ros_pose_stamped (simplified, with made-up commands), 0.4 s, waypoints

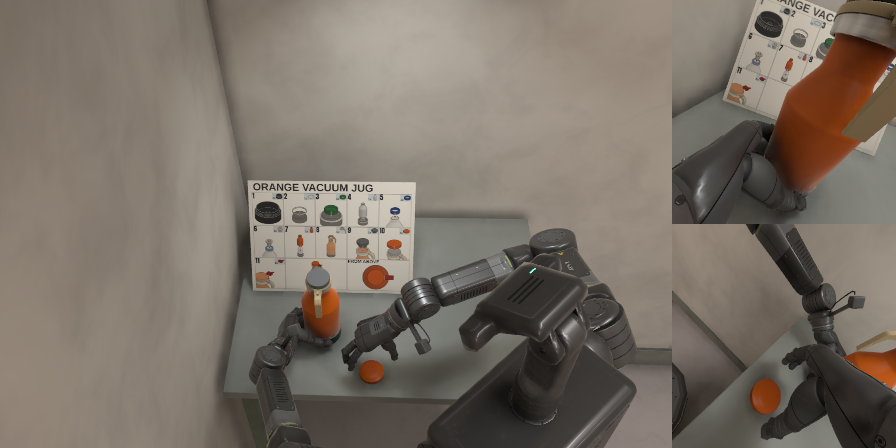R 397 -61 63, 1 2 -100, 51 86 2, 90, tips 14 -6 124, 24 99 125, 7 99 126, -10 41 66, -21 39 60. L 568 -40 25, -22 -78 -59, -96 26 1, 84, tips 15 2 125, 24 -97 126, 5 -98 126, -10 -43 56, -22 -42 51. Base. Camera -180 473 1418, 53 -41 -74, -65 -76 -4
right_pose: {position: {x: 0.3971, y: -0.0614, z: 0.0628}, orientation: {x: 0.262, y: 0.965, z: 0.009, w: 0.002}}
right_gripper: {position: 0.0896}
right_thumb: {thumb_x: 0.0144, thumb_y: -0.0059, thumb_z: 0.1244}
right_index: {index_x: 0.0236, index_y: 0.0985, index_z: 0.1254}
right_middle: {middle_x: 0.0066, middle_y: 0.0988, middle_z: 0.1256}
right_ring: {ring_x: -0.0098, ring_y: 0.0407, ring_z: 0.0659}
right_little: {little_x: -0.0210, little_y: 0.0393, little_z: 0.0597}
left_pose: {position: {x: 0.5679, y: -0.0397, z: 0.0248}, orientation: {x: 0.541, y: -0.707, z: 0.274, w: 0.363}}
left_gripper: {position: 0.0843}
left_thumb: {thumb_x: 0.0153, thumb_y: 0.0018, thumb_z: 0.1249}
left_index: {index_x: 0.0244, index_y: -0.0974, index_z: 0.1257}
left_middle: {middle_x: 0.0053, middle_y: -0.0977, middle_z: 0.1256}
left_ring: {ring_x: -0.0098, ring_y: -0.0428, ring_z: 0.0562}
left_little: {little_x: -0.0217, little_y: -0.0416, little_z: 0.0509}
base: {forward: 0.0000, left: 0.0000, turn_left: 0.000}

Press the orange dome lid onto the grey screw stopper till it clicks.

right_pose: {position: {x: 0.3968, y: -0.0612, z: 0.0532}, orientation: {x: 0.263, y: 0.965, z: 0.010, w: 0.003}}
right_gripper: {position: 0.0894}
right_thumb: {thumb_x: 0.0145, thumb_y: -0.0058, thumb_z: 0.1245}
right_middle: {middle_x: 0.0065, middle_y: 0.0989, middle_z: 0.1256}
right_little: {little_x: -0.0207, little_y: 0.0393, little_z: 0.0599}
left_pose: {position: {x: 0.5678, y: -0.0395, z: 0.0247}, orientation: {x: 0.542, y: -0.706, z: 0.273, w: 0.364}}
left_gripper: {position: 0.0698}
left_thumb: {thumb_x: 0.0180, thumb_y: -0.0295, thumb_z: 0.1247}
left_index: {index_x: 0.0232, index_y: -0.0847, index_z: 0.1274}
left_middle: {middle_x: 0.0056, middle_y: -0.0806, middle_z: 0.1246}
left_ring: {ring_x: -0.0100, ring_y: -0.0426, ring_z: 0.0560}
left_little: {little_x: -0.0213, little_y: -0.0416, little_z: 0.0508}
base: {forward: 0.0001, left: -0.0001, turn_left: 0.000}
